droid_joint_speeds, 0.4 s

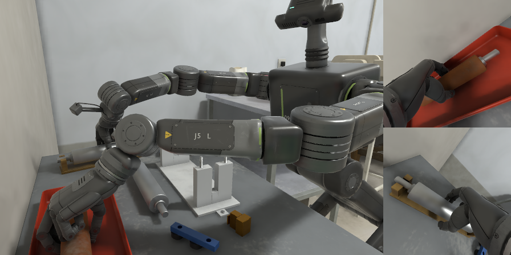R joints 106 14 -105 46 -110 98 -69, 685 -251 36, 0 0 -100, 16 -99 0, 60, tips 14 10 124, 24 84 125, 6 84 125, -10 40 66, -21 39 59. L joints 96 17 -86 47 59 -54 40, 777 150 24, 11 0 -99, -99 -2 -11, 36, tips 15 -21 124, 24 -72 126, 5 -72 125, -10 -43 56, -22 -42 51. Torso joints 179. Base. Camera 738 584 340, -39 -88 -27, -92 40 0

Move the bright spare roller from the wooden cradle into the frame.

[0.00, 0.00, 0.00, 0.00, 0.00, 0.00, 0.00, 0.44, 0.002, 0.012, 0.000, 0.000, -0.012, 0.000, 0.000, -0.012, 0.000, 0.000, 0.000, 0.000, 0.000, 0.000, 0.000, 0.00, -0.01, 0.01, -0.01, 0.00, 0.00, 0.00, 0.78, -0.007, 0.038, 0.022, 0.005, -0.023, 0.008, 0.000, -0.019, 0.009, 0.000, 0.000, 0.000, 0.000, 0.000, 0.000, 0.000, 0.000, 0.000, 0.000]
